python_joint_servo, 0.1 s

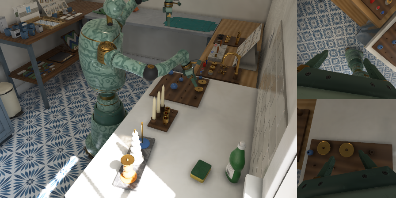R joints 89 36 -83 87 -149 90 33, 642 -208 81, 50 -6 -87, -11 -99 0, 74. L joints 144 46 -117 87 163 -124 79, 482 307 314, 1 0 -100, 0 -100 0, 110. Torso joints 330. Base. Camera 312 -1606 945, 1 81 -59, 100 -1 1
right.servo_j([1.545, 0.622, -1.449, 1.514, -2.608, 1.572, 0.579])
right.gripper.move(0.074)
left.servo_j([2.505, 0.811, -2.040, 1.513, 2.843, -2.172, 1.381])
left.gripper.move(0.110)
torso.move(0.330)
base.move(0.000, 0.000, 0.000)

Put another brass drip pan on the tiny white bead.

right.servo_j([1.517, 0.601, -1.446, 1.459, -2.609, 1.530, 0.573])
left.servo_j([2.504, 0.810, -2.040, 1.512, 2.843, -2.172, 1.381])
